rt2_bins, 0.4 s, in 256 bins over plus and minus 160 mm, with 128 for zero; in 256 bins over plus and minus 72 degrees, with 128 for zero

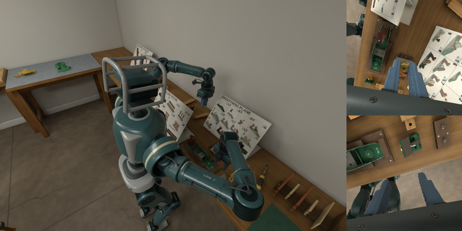R 350 -268 1043, -1 0 -100, 0 -100 0, 50. L 469 59 1191, 0 0 -100, 98 20 0, 16. Base. Camera -132 -587 1826, 38 66 -65, 87 -50 0

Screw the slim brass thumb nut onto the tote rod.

0 128 128 128 128 128 128 139 128 128 128 128 128 128 234 125 86 131
